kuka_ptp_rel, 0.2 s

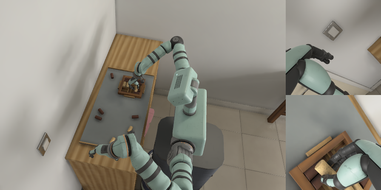R joints 83 99 -92 126 95 -61 58, 398 -338 72, -36 -5 -93, 92 15 -36, 17, tips 13 23 105, 18 53 106, 4 53 105. L joints 29 125 18 103 147 -98 59, 404 353 455, 0 0 -100, -100 0 0, 81, tips 13 10 103, 18 -89 104, 3 -90 105. Torso joints 205. Base. Camera 242 696 1367, 6 -60 -80, -98 -18 7

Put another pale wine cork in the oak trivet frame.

R: PTP_REL {A1 -2.17, A2 3.39, A3 -0.81, A4 -2.13, A5 1.26, A6 0.93, A7 -0.36}
R: GRIP(2.3)
L: PTP_REL {A1 -0.09, A2 -0.01, A3 0.01, A4 -0.05, A5 -0.03, A6 0.06, A7 -0.08}
